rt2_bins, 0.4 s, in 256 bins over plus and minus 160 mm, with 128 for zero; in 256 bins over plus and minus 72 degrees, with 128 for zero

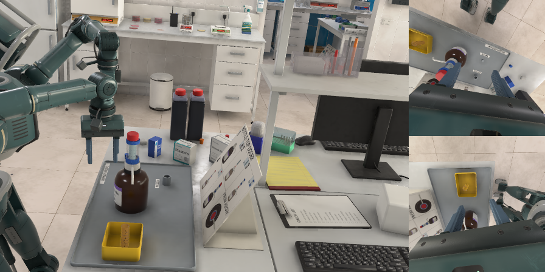R 421 -257 309, 1 0 -100, -97 -23 -1, 57. L 374 83 349, 0 0 -100, -17 99 0, 70. Base. Camera 629 -1419 891, 5 92 -39, 100 -2 9

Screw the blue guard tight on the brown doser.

1 128 128 128 128 128 128 123 128 128 128 128 128 128 93 128 128 128
